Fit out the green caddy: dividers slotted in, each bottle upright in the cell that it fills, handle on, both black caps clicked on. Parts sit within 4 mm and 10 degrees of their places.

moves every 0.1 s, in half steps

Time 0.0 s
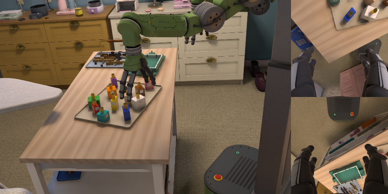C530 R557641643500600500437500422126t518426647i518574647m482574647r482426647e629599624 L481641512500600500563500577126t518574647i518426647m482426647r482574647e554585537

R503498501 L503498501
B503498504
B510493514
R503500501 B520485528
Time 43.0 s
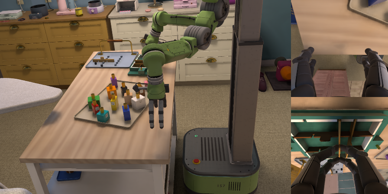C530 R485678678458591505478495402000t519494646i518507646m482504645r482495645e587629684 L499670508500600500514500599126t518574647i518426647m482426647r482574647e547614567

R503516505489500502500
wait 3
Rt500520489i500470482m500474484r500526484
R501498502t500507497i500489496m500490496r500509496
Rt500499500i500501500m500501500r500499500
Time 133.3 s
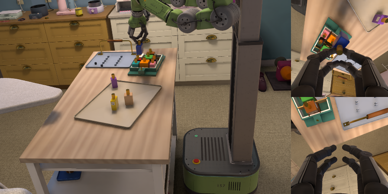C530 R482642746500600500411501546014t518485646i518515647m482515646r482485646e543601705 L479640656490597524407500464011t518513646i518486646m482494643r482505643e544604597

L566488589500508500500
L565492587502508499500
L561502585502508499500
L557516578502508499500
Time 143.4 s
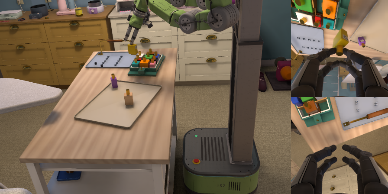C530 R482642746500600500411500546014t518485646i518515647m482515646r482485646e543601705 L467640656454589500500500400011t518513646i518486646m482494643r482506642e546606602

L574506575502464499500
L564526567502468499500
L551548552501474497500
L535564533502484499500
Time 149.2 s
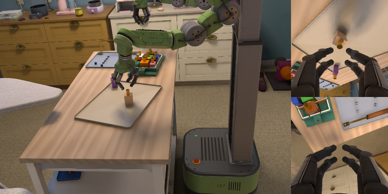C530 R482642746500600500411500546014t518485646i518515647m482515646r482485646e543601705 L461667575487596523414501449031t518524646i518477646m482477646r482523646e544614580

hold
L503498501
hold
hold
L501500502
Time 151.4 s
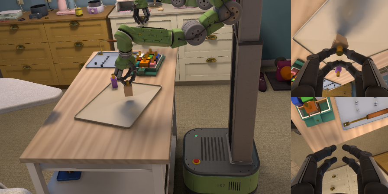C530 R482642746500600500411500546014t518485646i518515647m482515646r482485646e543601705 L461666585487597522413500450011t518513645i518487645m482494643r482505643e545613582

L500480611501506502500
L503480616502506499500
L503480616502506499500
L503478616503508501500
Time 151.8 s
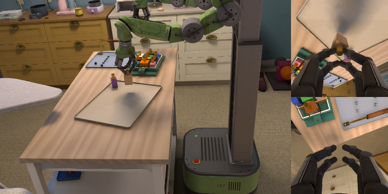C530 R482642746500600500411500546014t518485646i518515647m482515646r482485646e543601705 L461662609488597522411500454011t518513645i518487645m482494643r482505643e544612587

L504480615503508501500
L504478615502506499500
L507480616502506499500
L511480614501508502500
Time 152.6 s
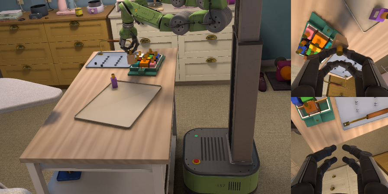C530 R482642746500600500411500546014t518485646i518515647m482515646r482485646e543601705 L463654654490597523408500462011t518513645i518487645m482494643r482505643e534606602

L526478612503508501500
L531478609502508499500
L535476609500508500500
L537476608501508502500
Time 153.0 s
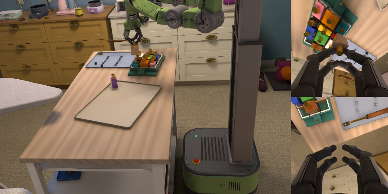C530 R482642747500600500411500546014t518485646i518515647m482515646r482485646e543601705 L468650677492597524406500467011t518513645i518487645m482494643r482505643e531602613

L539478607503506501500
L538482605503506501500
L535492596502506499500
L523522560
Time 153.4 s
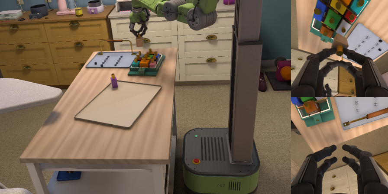C530 R482642747500600500411500546014t518485646i518515647m482515646r482485646e543601704 L477647702493597524404500472011t518513645i518487645m482494643r482505643e529596627

L511552523501502502500
L503568501501502502500
L500560496
L500536496
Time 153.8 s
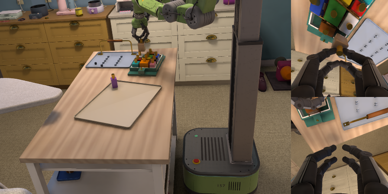C530 R482642746500600500411500546014t518485646i518515647m482515646r482485646e543601704 L478659706493597524404500473011t518513645i518487645m482494643r482505643e529601629

hold
Li501520491
L502498496i501520491
L502500496i501520491
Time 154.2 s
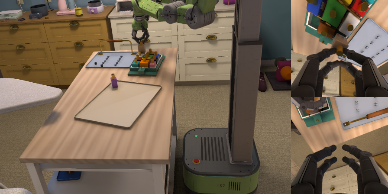C530 R482643747500600499411501546014t518485646i518515647m482515646r482485646e543601704 L478660706493597525404500473011t518513645i518487645m482494643r482505643e529601628

L502508496501502502500i501520491
L502518496503504501500i501520491
L504530495i502520491
L503536498i502520491
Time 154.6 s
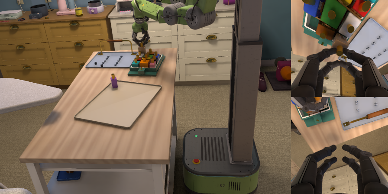C530 R482642746500600500411501546014t518485646i518515647m482515646r482485646e543601704 L478664706493596526403500475011t518513645i518487645m482494643r482505643e529603628

L502538499i502520491
L502534499i502520491
L501520497i502520491
L502508496i502520491
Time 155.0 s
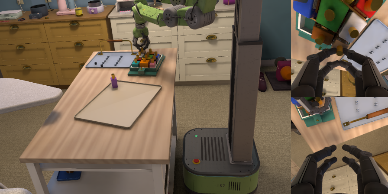C530 R482642747500600500411501546014t518485646i518515647m482515646r482485646e543601704 L478671706493596526403500475011t518513645i518486645m482494643r482505643e529606628

Li502520491
Li502520491
Lt500489496i501515494m500510496r500491496
Lt500496499i501505499m500503499r500497499
L502498499t500501500i500499500m500499500r500501500
Lt500501500i500499500r500501500
L501492497t500502500i500499500m500498500r500502500
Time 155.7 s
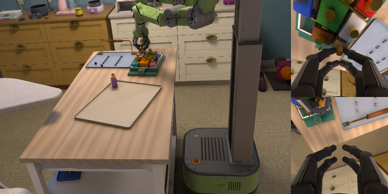C530 R482642746500600500411501546014t518485646i518515647m482515646r482485646e543601704 L478671706493596526403500475014t518515646i518485646m482493644r482507643e529606628

L501466497t500502500i500498500m500498500r500502500
L499442491500502500500t500506500i500494500m500492501r500508501
L486448464500506500500t500507500i500493500m500488502r500512502
L470470428500512500500m500488502r500512502
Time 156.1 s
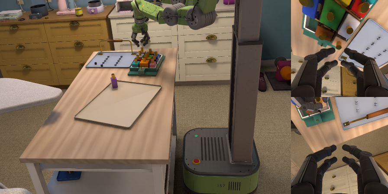C530 R482642747500600499411501546014t518485646i518515647m482515646r482485646e543601704 L477663703493596526403500477024t518520646i518480646m482486644r482514644e529604626

L458492400500516500500t500503501i500497501m500491502r500509502
L453498391500518500500
L451504387497520499500m500497501r500503501
L451504387497520499500
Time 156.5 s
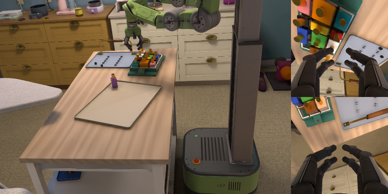C530 R482642746500600500411501546014t518485646i518515647m482515646r482485646e543601704 L468662682497596527401500489031t518523647i518477647m482478646r482522646e528607614

L454506388498518501500
L452504389500518500500
L453504386500520500500
L450504386498520501500
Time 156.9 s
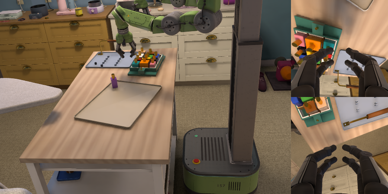C530 R482642747500600499411500546014t518485646i518515647m482515646r482485646e543601705 L458663660501596527400500503030t518523647i518477647m482477647r482523646e525608605

L452504389498518501500
L452504394498518501500
L456506396499516498500
L459508401498516501500
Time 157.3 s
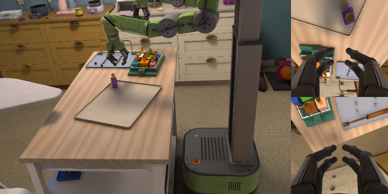C530 R482642746500600500411500546014t518485646i518515647m482515646r482485646e543601705 L448665637504596526401500515030t518523647i518477647m482477647r482523646e519608598

L465512416498514501500
L472514431498512501500
L483508459
hold
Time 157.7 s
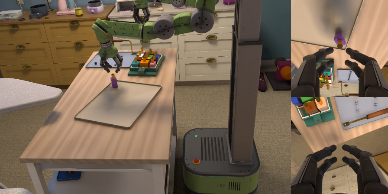C530 R482642746500600500411500546014t518485646i518515647m482515646r482485646e543601705 L442667624506596526403500523030t518523647i518477647m482477647r482523646e514608593

hold
hold
hold
L503504498500506500500t500497500i500503500m500503500r500498500
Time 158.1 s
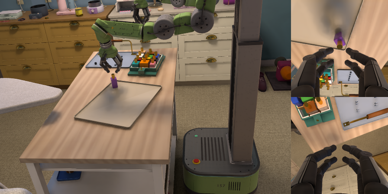C530 R482642746500600500411500546014t518485646i518515647m482515646r482485646e543601705 L442667623506597525403500523030t518523647i518477647m482477647r482523646e514608593

L503514498500510500500t500491500i500509500m500508500r500492500
L503530498500508500500t500488500i500512500m500512500r500489500
L502540499t500497499i500505499m500505499r500496499
L502528499t500492497i500513495m500512496r500488496
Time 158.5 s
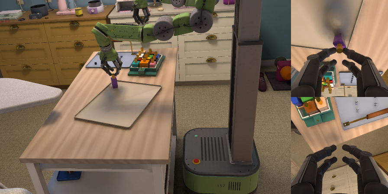C530 R482642746500600500411500546014t518485646i518515647m482515646r482485646e543601705 L442671623508597525404500528014t518514647i518485647m482485647r482515647e514609594

L502510499t500487494i500520491m500518492r500482492
Lt500484493i500522490m500520490r500480491
Lm500514493
L505494501t500484493i500522490r500487494
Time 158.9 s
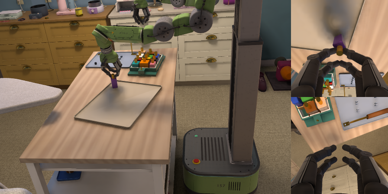C530 R482642746500600500411500546014t518485646i518515647m482515646r482485646e543601705 L442674623507597525404500528011t518514646i518487646m482495643r482506643e514610594

L519470517500504500500
L535446537500508500500
L554436561500512500500
L568442574500514500500
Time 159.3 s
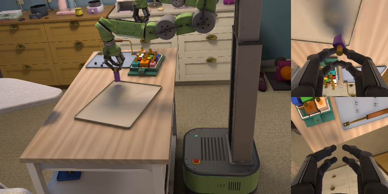C530 R481642746500600500411501546014t518485646i518515647m482515646r482485646e543601705 L447667628508597524405500531011t518513646i518487646m482495643r482506643e518608596

L573450582500516500500
L575456586502518499500
L575460586501518497500
L577462585501516497500
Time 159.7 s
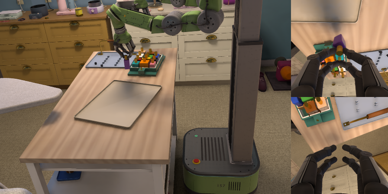C530 R482642747500600500411501546014t518485646i518515647m482515646r482485646e543601705 L463657648511597523410500543011t518513646i518487646m482495643r482506643e526606601

L577462585502516499500
L578462587502516499500
L577460585502516499500
L577462585499516498500
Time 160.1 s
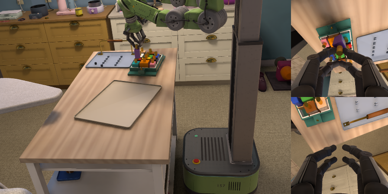C530 R482642746500600500411501546014t518485646i518515647m482515646r482485646e543601705 L478649665513597522415500553011t518513646i518487646m482495643r482506643e531602607

L576462583501516497500
L576462583502518499500
L575472581502516499500
L571484579500516500500
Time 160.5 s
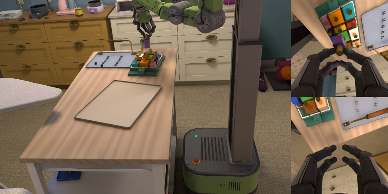C530 R482642747500600500411501546014t518485646i518515647m482515646r482485646e543601705 L493643683516597520422500562011t518513646i518487646m482495643r482506643e534598615

L566508570502514499500
L558530561502512499500
L542554545502508499500
L526564529502506499500
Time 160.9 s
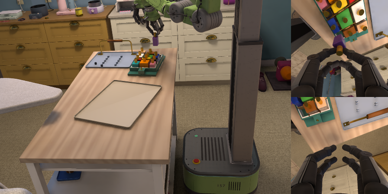C530 R482642747500600500411500546014t518485646i518515647m482515646r482485646e543601704 L505648696518597518428501569011t518513646i518487646m482495643r482506643e536600622

L513570511
L505562501
L502538496501500502500
hold
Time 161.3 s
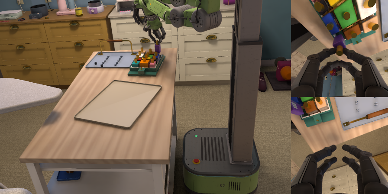C530 R482642746500600500411501546014t518485646i518515647m482515646r482485646e543601704 L507660698519597518429501570011t518513646i518487646m482495643r482506643e537606622

L501498497
hold
hold
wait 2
L500498496
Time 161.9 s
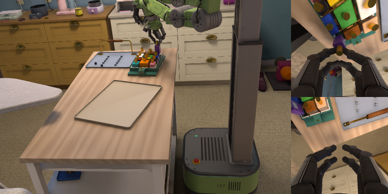C530 R482642747500600500411501546014t518485646i518515647m482515646r482485646e543601704 L506660698518597518429500570011t518513646i518487646m482495643r482506643e537606622

hold
hold
hold
L503504498500494500500
L503514501500490500500
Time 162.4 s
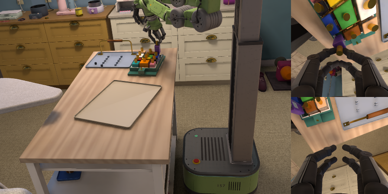C530 R482642747500600500411501546014t518485646i518515647m482515646r482485646e543601704 L506661698518597518428500569011t518513646i518487646m482495643r482506643e537606622

L503528501500492500500
L502538499
L502542496
L502540496
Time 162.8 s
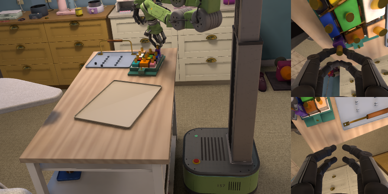C530 R482642747500600500411501546014t518485646i518515647m482515646r482485646e543601704 L506668698518597519425501567011t518513646i518487646m482495643r482506643e538609622

L501524497
hold
L502498499
hold
hold
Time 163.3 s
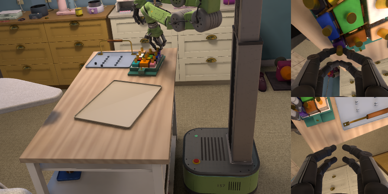C530 R482642747500600500411501546014t518485646i518515647m482515646r482485646e543601704 L506671698518597519425500567011t518513646i518487646m482495643r482506643e538610622

hold
Rt500494500i500506500m500506500r500494500 Lt500492497i500512496m500507497r500493497
R501498497t500490500i500510500m500510500r500490500 Lt500499500i500501500m500501500r500499500
Ri500509500 L501496497t500501500i500499500m500499500r500501500
L501492497t500501500i500499500m500499500r500502500
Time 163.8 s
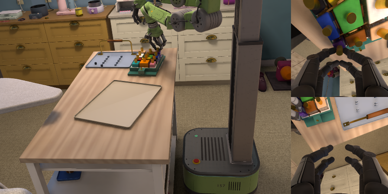C530 R482642746500600500411501546030t518477646i518522647m482523646r482478646e543601705 L506671698517597519425500567014t518515647i518485647m482493644r482507643e538610622

Rm500502500 L502466499t500502499i500498499m500498499
R498500497501504502500 L500442493t500502500i500498500m500498500r500502500
R485502495501514502500 L485440467498498501500t500503500i500497500m500497500r500503500
R469504490504526502500 L469460435497496502500m500493502r500507502
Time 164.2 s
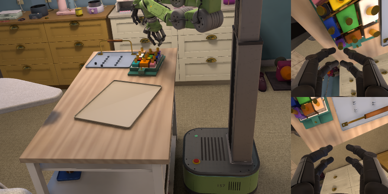C530 R479643746500600500415500552033t518475646i518525647m482524646r482476646e542601705 L504661694517597519425500566019t518518646i518482646m482491643r482510643e538607620

R455504487505534504500 L456472412495494503500m500492502r500508502
R450506485505538504500 L452478401495494503500t500501500i500499500m500492502r500507502
R448508486503542505500 L447480397493494504500m500494502r500505502
R448508486506542506500 L447482397493494504500
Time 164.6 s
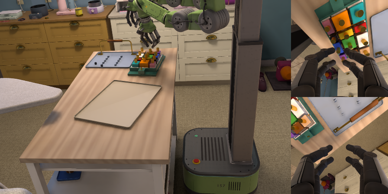C530 R469645744498600503432496573033t518475646i518525647m482524646r482476646e536600705 L494657675513598516422500562022t518519646i518481646m482482646r482518646e539607610

R449508488506542506500 L447482397493494504500r500502501
R448508486505542504500 L450482397493494504500
R448508486505542504500 L449484396491494505500r500501500
R449508483506540503500 L449484396491494505500
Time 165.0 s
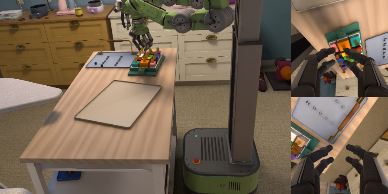C530 R458647741497600507457492590033t518475646i518525647m482524646r482476646e529598704 L483653654510599513419500559022t518519646i518481646m482481646r482519647e539606602

R449506483506540503500 L449484396493494504500
R448506486506540503500 L449484396493494504500
R446506487506540503500 L447482397494494506500
R448508486506540503500 L448482398493494504500
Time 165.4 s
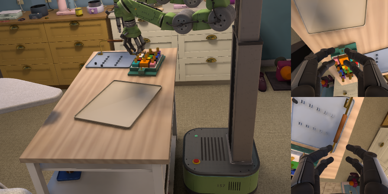C530 R448649739499599511481489597033t518475646i518525647m482524646r482476646e520594704 L474650636507599510417500555022t518519646i518481646m482481646r482519647e538604596

R448508486506542503500 L448482398493494504500
R448510486507542500500 L450482397491492505500
R450514490507540500500 L450482397491492505500
R454522492505536501500 L448482398493494504500
